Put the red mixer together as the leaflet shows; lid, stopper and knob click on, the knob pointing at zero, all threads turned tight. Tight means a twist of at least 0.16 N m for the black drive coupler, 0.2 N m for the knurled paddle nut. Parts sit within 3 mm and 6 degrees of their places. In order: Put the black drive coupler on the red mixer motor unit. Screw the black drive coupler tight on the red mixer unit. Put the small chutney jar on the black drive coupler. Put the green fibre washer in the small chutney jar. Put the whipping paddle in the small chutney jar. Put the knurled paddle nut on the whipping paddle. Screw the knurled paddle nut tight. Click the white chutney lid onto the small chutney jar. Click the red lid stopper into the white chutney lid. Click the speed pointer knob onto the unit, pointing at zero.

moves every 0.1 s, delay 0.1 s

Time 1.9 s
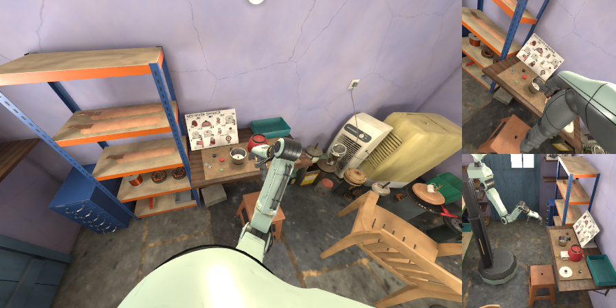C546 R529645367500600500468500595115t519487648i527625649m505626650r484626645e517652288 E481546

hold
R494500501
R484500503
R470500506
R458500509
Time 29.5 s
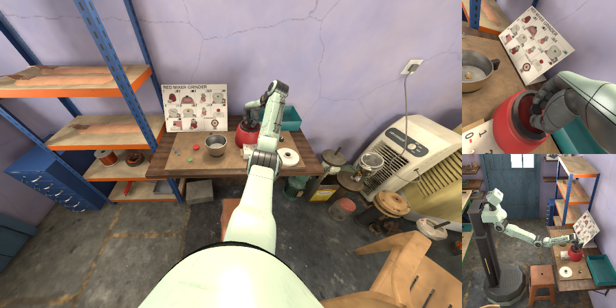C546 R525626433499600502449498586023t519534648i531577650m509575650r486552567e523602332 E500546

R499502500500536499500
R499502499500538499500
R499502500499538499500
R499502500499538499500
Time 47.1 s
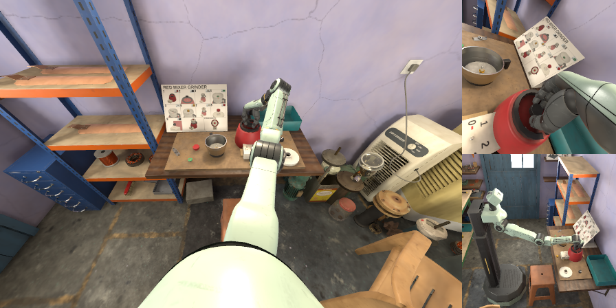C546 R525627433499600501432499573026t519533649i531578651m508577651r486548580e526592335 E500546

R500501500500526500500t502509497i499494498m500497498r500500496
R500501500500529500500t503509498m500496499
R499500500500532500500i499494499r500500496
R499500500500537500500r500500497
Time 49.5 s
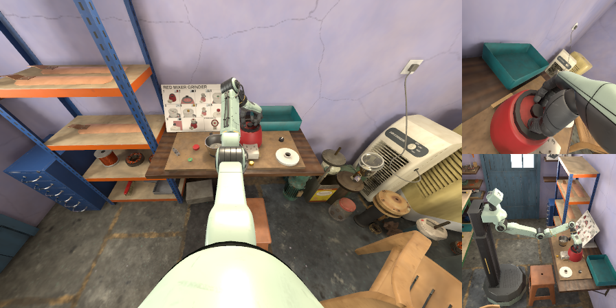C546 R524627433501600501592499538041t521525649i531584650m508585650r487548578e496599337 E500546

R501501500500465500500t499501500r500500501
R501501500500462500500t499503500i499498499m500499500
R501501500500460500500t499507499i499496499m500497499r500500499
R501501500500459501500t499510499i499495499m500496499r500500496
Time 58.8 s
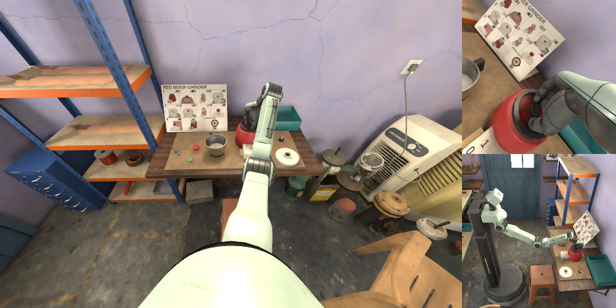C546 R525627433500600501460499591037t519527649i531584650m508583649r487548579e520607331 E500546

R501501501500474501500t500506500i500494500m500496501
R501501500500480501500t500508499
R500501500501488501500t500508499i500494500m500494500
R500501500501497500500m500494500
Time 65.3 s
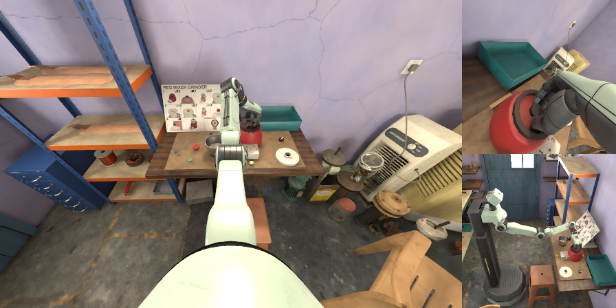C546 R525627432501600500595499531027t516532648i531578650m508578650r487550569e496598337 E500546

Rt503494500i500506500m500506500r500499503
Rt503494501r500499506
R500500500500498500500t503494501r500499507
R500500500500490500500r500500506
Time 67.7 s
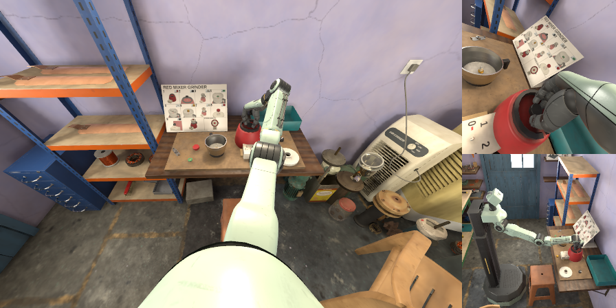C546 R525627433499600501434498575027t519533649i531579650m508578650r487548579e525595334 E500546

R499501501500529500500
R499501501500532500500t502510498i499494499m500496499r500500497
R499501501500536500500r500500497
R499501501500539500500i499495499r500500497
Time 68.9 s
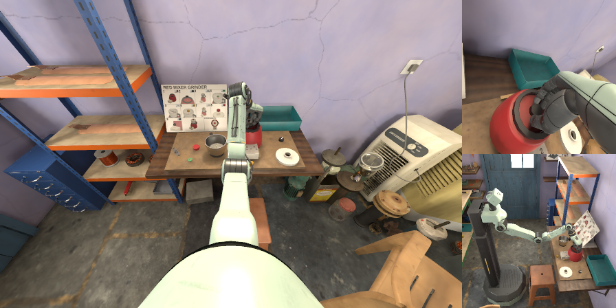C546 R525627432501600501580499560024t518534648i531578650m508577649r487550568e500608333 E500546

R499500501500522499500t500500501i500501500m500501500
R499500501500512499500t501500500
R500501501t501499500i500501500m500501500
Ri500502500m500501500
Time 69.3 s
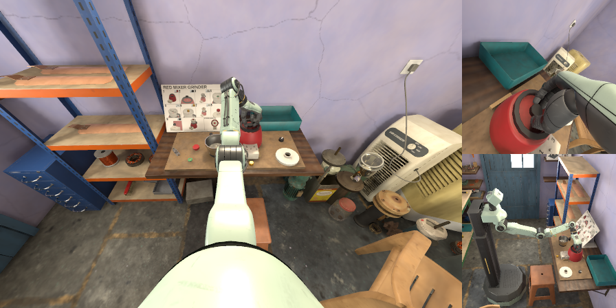C546 R524627432501600500595499530027t516533649i531579650m508578650r487550569e496598337 E500546

Rt502496500i500504500m500503500
Rt503495500i500504500m500505500r500499503
Rt504494500i500503500r500499506
R499501500500497500500i500502500r500499507
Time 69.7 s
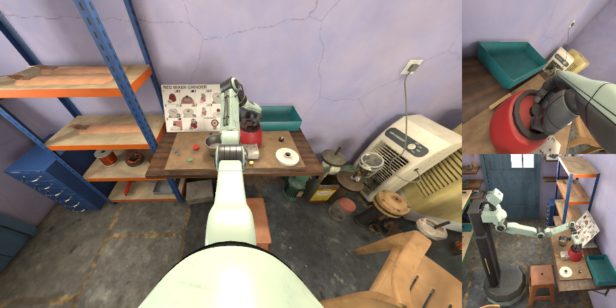C546 R525627433501600500595499530032t517530648i531582650m508581650r487550570e496598337 E500546

R499501500500489500500m500501500r500499506
R500501500500479500500r500499504
R501501500500469500500r500500503
R501501500500463500500
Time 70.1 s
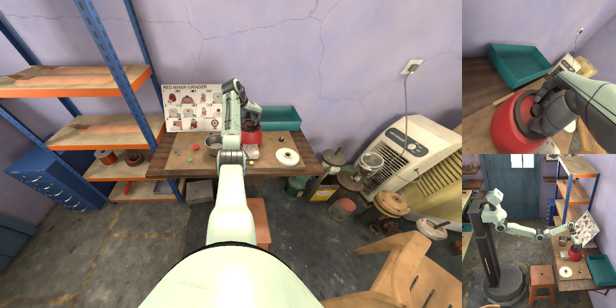C546 R524627433501600501589499546038t521527648i531584650m508583649r487548578e498604335 E500546

R502501500500461500500t499504500i500498500m500499500
R502501499500460500500t499509499i499497499m500497499r500500497
R501501499501460501500t499510498i499496499m500496499
R501501500501460501500t499507499r500500496
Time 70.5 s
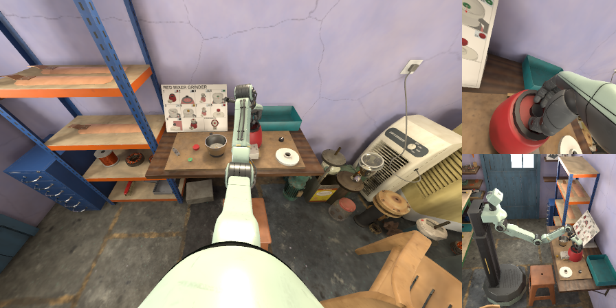C546 R524627432502600500548499588033t521530648i531582650m508582649r487549579e505614330 E500546

R502500500500459501500t498495501i501503501m500503501r500500503
R503500501500460501500t498493501i501504501m500505501
R503500501501462501500t497492501
R502500500501465501500m500503501
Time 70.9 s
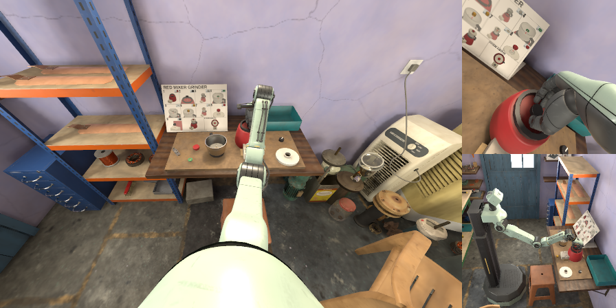C546 R525627433501600501488499599033t520530648i531583650m508582649r487548579e516612329 E500546

R501500500500468501500t499498501
R500501501500470501500t500503500i500498500m500499500
R501501501500475501500t500507500i500496500m500495500
R501501500500482501500t500507500i500496500
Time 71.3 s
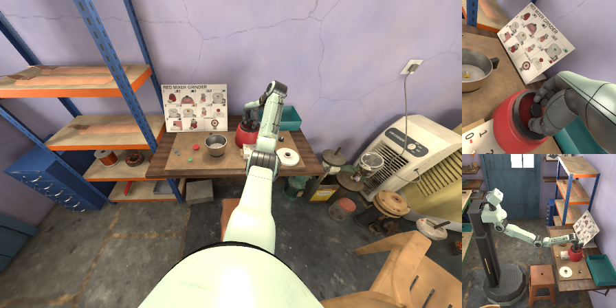C546 R525627433500600501442499581039t519526649i531584650m508584650r487549580e524599333 E500546

R500501500500491501500t500506500i500495500m500495500
R500501500500500501500t500506500i500495500m500495500
R500501501500511500500t500506499i500495500
R500501500500520500500t500504499i499499500m500500499r500500499
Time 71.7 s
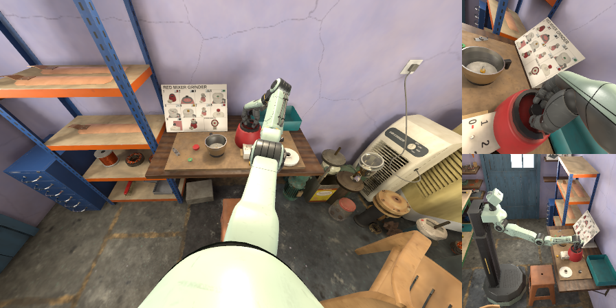C546 R525627433499600501430499571027t519532649i531579650m508578650r487549580e526592335 E500546

R500501500500526500500t501507498i499498499m500498499r500500497
R500501500500529500500t502511497i499496498m500496498r500500496
R499501500500533500500
R499501501500537500500t502511498i499494499m500495499r500500497
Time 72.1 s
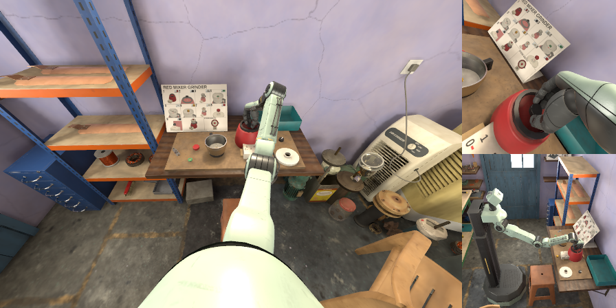C546 R525627432499600501460499592025t519534649i531578650m508577650r487549577e521606331 E500546

R498501501500539499500r500500497
R498501501500540499500t503511498i499495499r500500497
R499501501500541499500r500501497
R499501501500541499500r500501497
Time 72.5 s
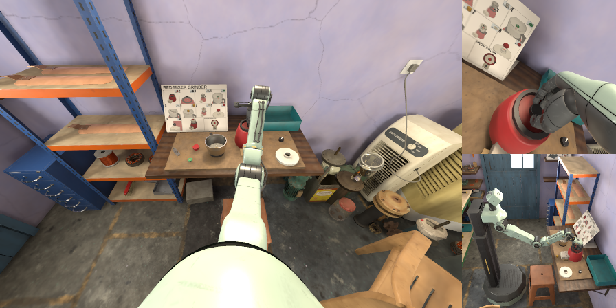C546 R525627432499600501517499599024t518534649i531577650m508577650r487549574e512614329 E500546

R499501501500541499500
R499501501500541498500r500501497
R499501501500540498500
R499501502500537499500t503508498i499497499m500498499
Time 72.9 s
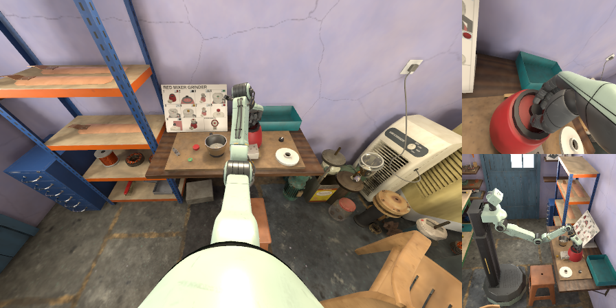C546 R525627432500600500571500570024t518534649i531577650m508576650r487550570e502611332 E500546

R499501502500530499500t501502500i500499500m500499500r500499501
R499501501500521498500t501500500i500501500m500500499r500499502
R499501501501511499500t501499500m500501500
Ri500501500
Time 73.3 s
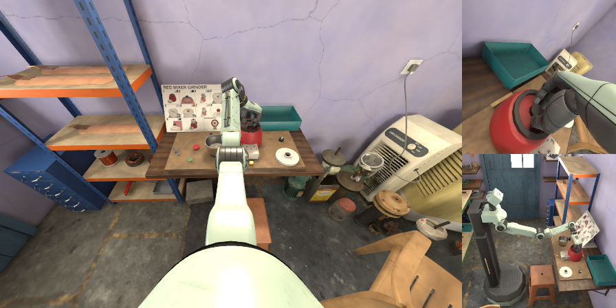C546 R525627432501600500595499532026t517533649i531578650m508577650r487550570e496598337 E500546

Rt502499500i500501500m500501500
R500501501500500499500t502496500i500504500m500504500
Rt503494500i500506500m500507500r500499503
Rt503494500i500504500m500505500r500499506
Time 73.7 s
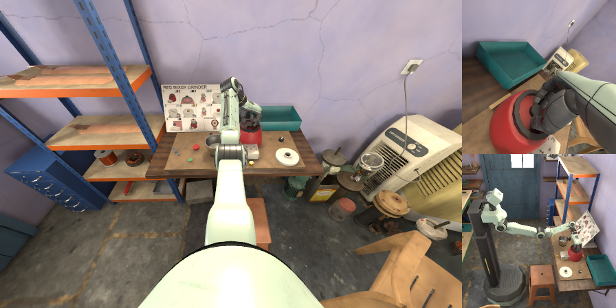C546 R525627433502600500596498530031t517531649i531581650m508581650r487549571e496597338 E500546

Rt503495500r500499507
R500501500500494500500r500500505
R500501500500484500500t502498500r500500503
R500501500500474500500
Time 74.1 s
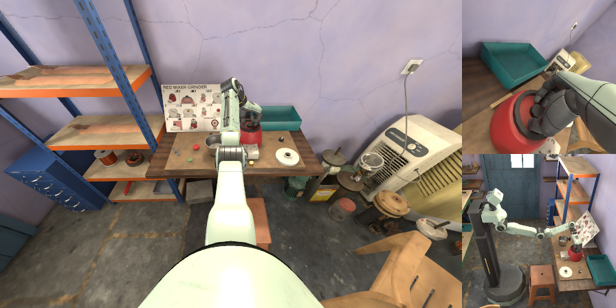C546 R525627433502600500593499536039t521526648i531584650m508584650r487548578e496599337 E500546

R500501500500467500500t500501500i500499500m500499500r500500501
R501501500501463501500t499506499i499497499m500498499r500500499
R502501499501461501500t499510499i499496499m500496499r500500496
R502501499500460500500t499510498i499496499m500496499
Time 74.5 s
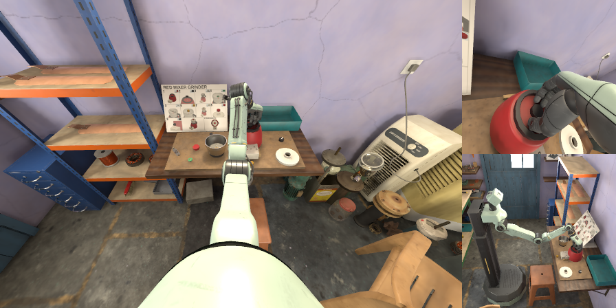C546 R524627433501600501563499578034t521529648i530582649m508582649r487548579e502611332 E500546

R501500500500459501500t499506499i500498500m500498500r500500496
R502500501501459501500t498494501i501504501m500504501r500500504
R503500500501460501500t497493502m500505501
R503500500500461501500t496493502
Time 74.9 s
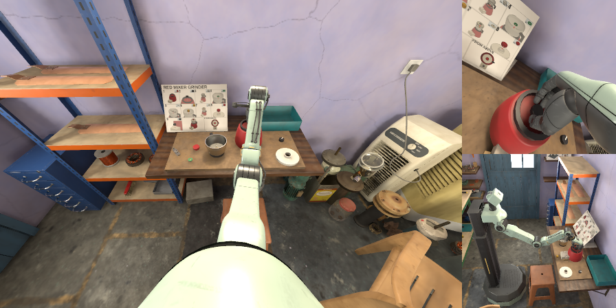C546 R525627433501600501505499600032t521531648i531582650m508582649r487548577e512614329 E500546

R501500501500462501500t497495501m500503501
R501501501501466502500
R501501500501469502500t499501500
R501501500500473501500t501507500i500496500m500497500
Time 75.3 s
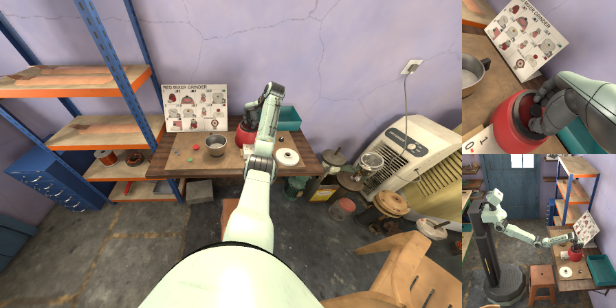C546 R525627433500600501452499588039t519526649i531584650m508585650r487548580e521605331 E500546

R501501501500478501500t501508500i500495500m500495500
R500501501500485501500t500507499i500495500m500495500
Rt500507499i500495500m500495500
R500501500501504500500i500495500m500495500
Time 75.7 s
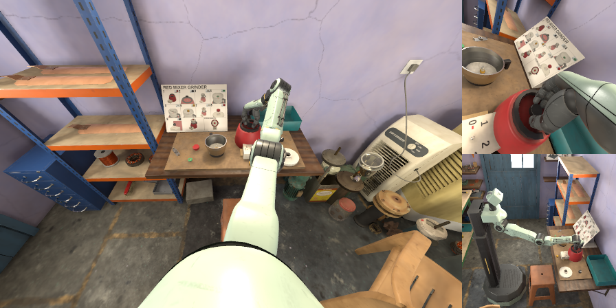C546 R525627433499600501429499571028t520532649i531579650m508580650r487548580e526591335 E500546

R500501500500513500500t500504499i499499499m500499499
R500501500500520500500t501507498i499497499m500499499r500500497
R500501500500526500500t502511497i499496498m500497498r500500496
R499501500500530500500
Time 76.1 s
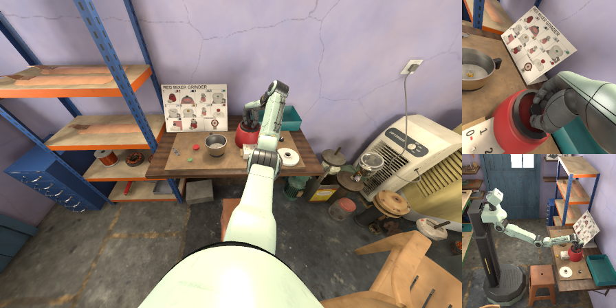C546 R525627432499600501447499585025t519534648i531579650m508578650r487548578e524599333 E500546

R499501501500535500500i499494499m500496499r500500496
R499501501500538500500
R498501501500540499500r500500497
R499501501500541499500t503510498r500501497
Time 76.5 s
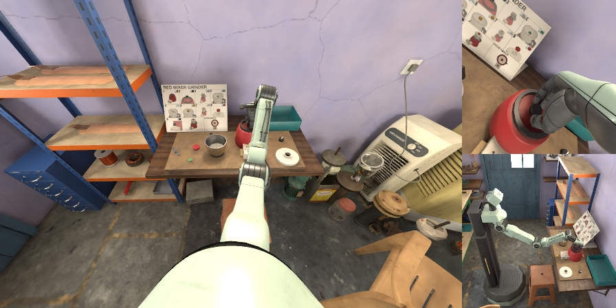C546 R525627432499600501498499600024t518534648i531578650m508577649r487548574e517612329 E500546

R499501501500542499500
R499501501500542499500r500501497
R499501501500541499500
R499501502500540498500t504511498r500501497
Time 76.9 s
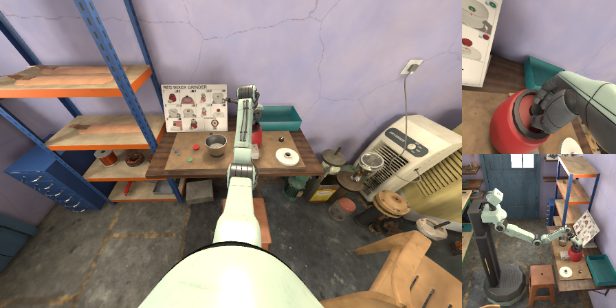C546 R525627432500600501558499581024t518534648i531577650m508577649r487550570e506614330 E500546

R499501502500538498500
R499501501500535499500t504509498i499497499m500498499r500501499
R499501501500528499500t502504499i500499499m500499499r500500501
R499501502500521499500t500499500i500499500m500499500r500499501
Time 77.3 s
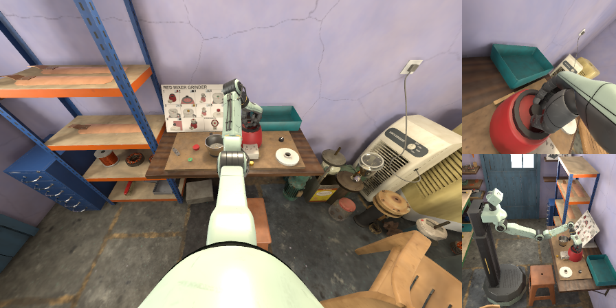C546 R525627432501600501592499539024t518534648i531578650m508577649r487551568e498603335 E500546

R500501502500513499500i500501500m500501500r500499501
Rt501499500
Rt502499500i500502500m500501500
Rt502497500i500503500m500502500
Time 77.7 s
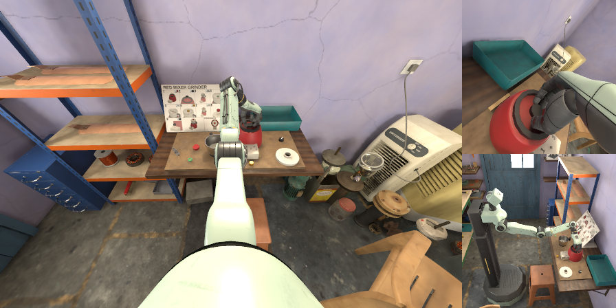C546 R525627433501600500597499525027t516532648i531579650m508578649r487550569e496595338 E500546

Rt503494500i500505500m500505500r500500502
Rt504494500m500505500r500499506
R499501500500499500500t504494501r500499507
R499500500500493500500t503496501i500501500r500499507
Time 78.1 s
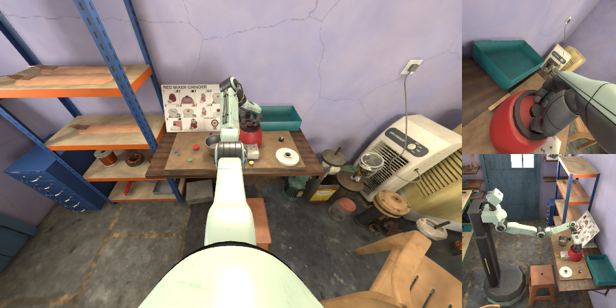C546 R524627433501600500597498525036t519528648i531583650m508583650r487549573e496595338 E500546

R500500500500485500500t502497501r500500505
R501501500500476500500
R501501500500469500500
R501501499500465500500t499500500
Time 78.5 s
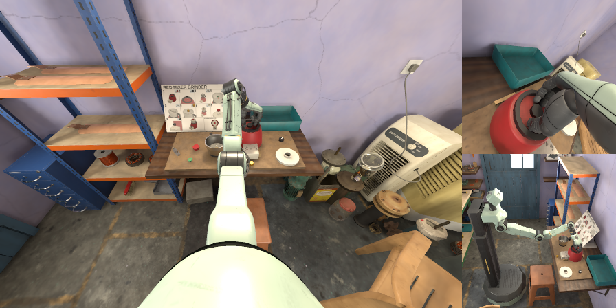C546 R524627433501600500586499551040t522525649i531584650m508584649r487549579e498603335 E500546

R501501500500462500500
R501501500501460500500t498501500
R501501500501459501500t498501500m500501501
R502501500500458501500t498501500
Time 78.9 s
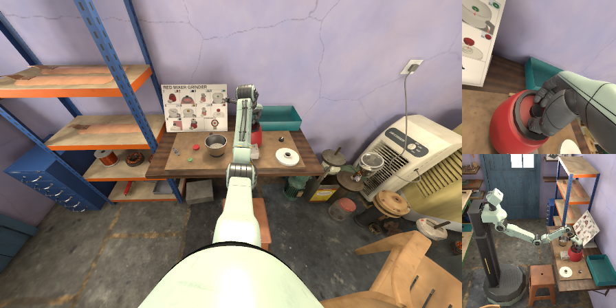C546 R524627433501600501543499590039t521526649i531584650m508584650r487549579e505614330 E500546

R502501500500459501500t498501500
R501501500501460501500t499501500m500501500
R501501501500460501500t500501500
R501501501500463501500t500501500
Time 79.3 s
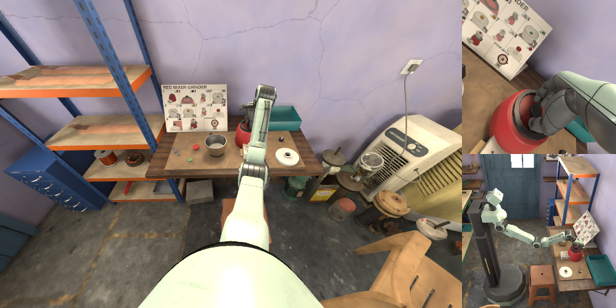C546 R525627433501600501482499598037t520527649i531584650m508584650r487549579e516612329 E500546

R501501500500467502500
R500501500500471502500t500502500i500498500m500499500
R501501501500476501500t500505500i500495500m500496500
R500501501500483501500m500495500
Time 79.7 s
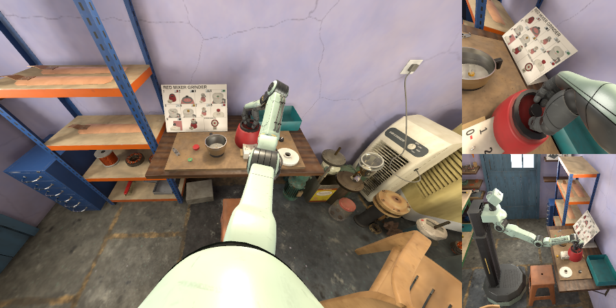C546 R525627433499600501438499578035t520529649i531583650m508583650r487549579e524599333 E500546

R500501500500491501500t499505500i500495500m500496500
R500501500500499500500t499505500i500495500m500495500
R500501501500509500500t499501500i500499500m501500500
R500501500500518500500t500504498i499498499m500499499r500500499
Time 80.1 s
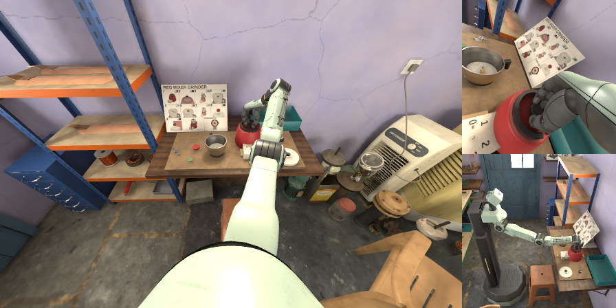C546 R525627433499600501431499572026t520533649i531578650m508578650r487549579e526591335 E500546

R500501500500524500500t501509498i499497499m500498499r500500496
R500501500501528500500t502510498i499496499m500496499
R499500500501532500500i499495499m500496499r500500496
R499501501500537500500t502510498i499494499m500496499r500500497
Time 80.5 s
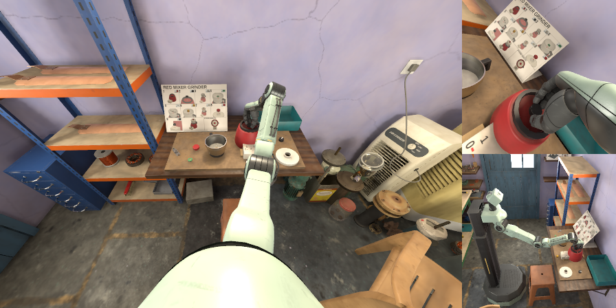C546 R525627432499600501463498593025t519534648i531578650m508577650r487549576e522605331 E500546

R499501501500539500500r500500497
R499501501500540499500r500501497
R499501501500541499500t503510498r500501497
R499501501500542499500
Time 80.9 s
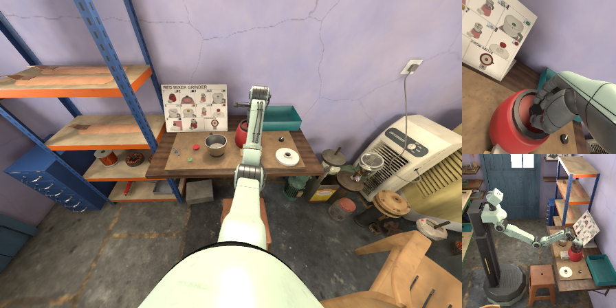C546 R525627432500600501521499598024t519534649i531577650m508577649r487549572e513614329 E500546

R499501501500542499500r500501497
R498501501500541499500
R498501502500539498500
R499501502500535498500r500501499
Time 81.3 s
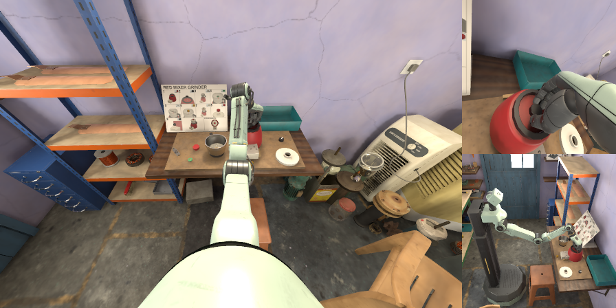C546 R525627432500600501575499567024t519534649i531577650m508577649r487550568e502611332 E500546

R499501501500532499500
R499501502500528499500t502505499i500497499m500498499
R499501502500523499500t501500500i500499500m500499500r500499500
R499501501500515499500t501499500i500501500m500501500
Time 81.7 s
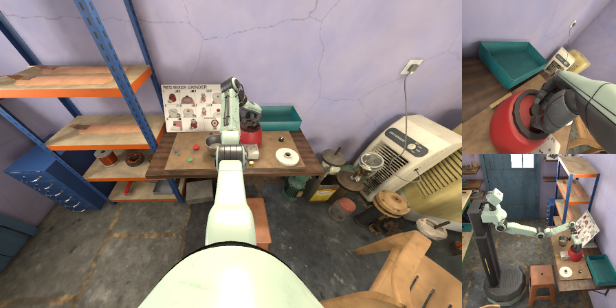C546 R524627433501600500596499527025t517533649i531577650m508577650r487551568e496598338 E500546

hold
Rt502499500i500502500m500501500
R500501501501501500500t502498500m500501500
Rt502494500i500506500m500505500r500500501
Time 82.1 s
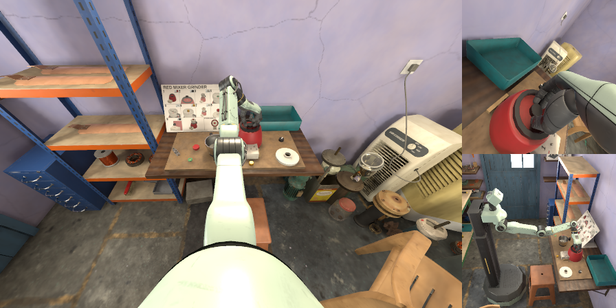C546 R524627433501600500598499519028t517532648i531579650m508579650r487550568e495591339 E500546

Rt503494501m500507500r500499506
Rt503494501m500505500r500499506
R500501500500499499500m500501500r500499507
R500501500500492499500r500499506
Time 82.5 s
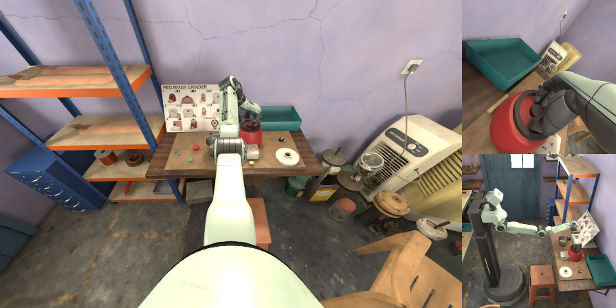C546 R524627433501600500598499518039t520527649i531584650m508585650r487549573e495591339 E500546

R499501500500483500500t501497500r500499505
R500501499500476500500t500498500
R501501499500472500500
R501501500500469500500t498500500
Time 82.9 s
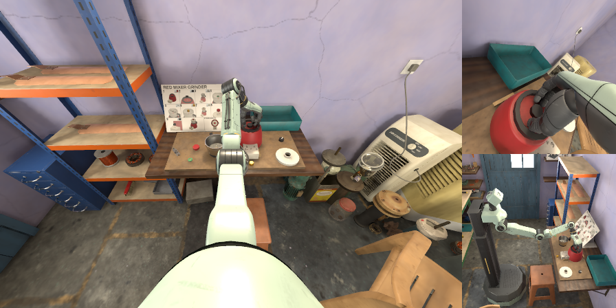C546 R524627433501600501589498545040t522525649i531585650m508584650r487548579e497602336 E500546

R501501500500465500500
R501501499500461500500
R501501499501460500500t498501500
R502501500501460501500
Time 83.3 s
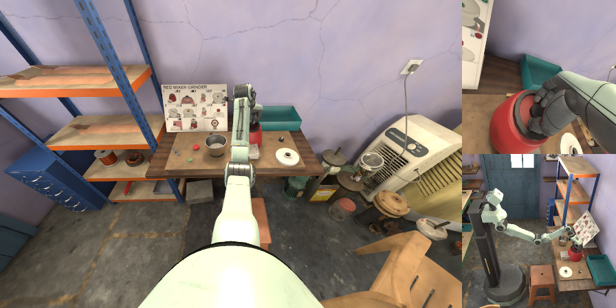C546 R524627433502600501552499585039t521526649i531585650m508584650r487548579e504613331 E500546

R502501500500460501500t498501499
R502501500500460501500
R501501500501465501500t499501500
R500500501501473501500t500500501i500498499m500500501
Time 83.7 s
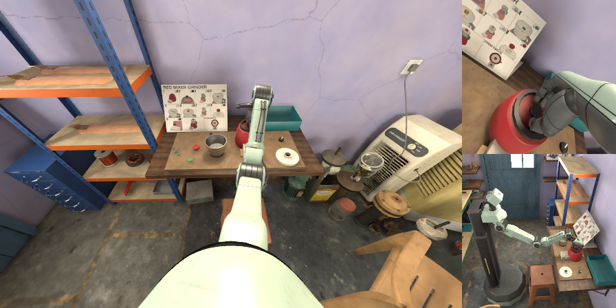C546 R525627433501600501494499600038t519527648i531585650m508583649r487548579e514613329 E500546

R500500501500484501500t501503501i500494500m500497501
Rt500505500m500495500
Rt500506499i500496500m500494499
Rt500506500i500494500m500494500
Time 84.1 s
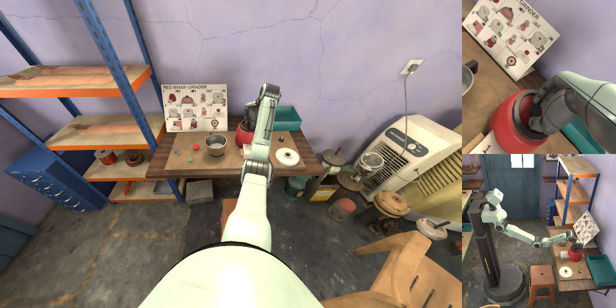C546 R525627433500600501474499597030t519530649i531579650m508579650r487548579e519609330 E500546

Rt500505500i500494500m500495500
Rt500501500i500499500m500499500
Rt502517495i498493497m500493496r500500498
Rt503531489i497486494m499486493r500500496
Rt505539484i497481493m499482491
